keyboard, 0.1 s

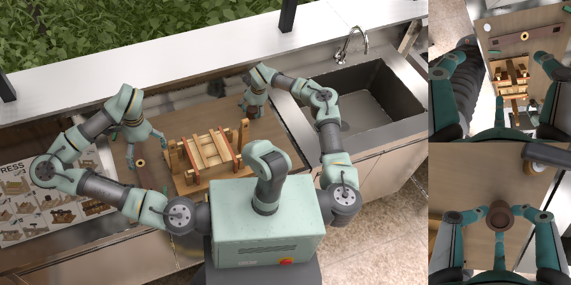R 166 1274 1059, -5 99 13, 100 5 3, 45, tips 0 -30 146, 27 15 146, -27 15 146. L -233 1046 705, 0 100 0, -65 0 76, 127, tips 0 72 146, 62 -36 147, -62 -36 147. Base. Camera 1352, 0 82 57, 100 0 0

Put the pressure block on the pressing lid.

R> a13 r14 s9 q2 x15
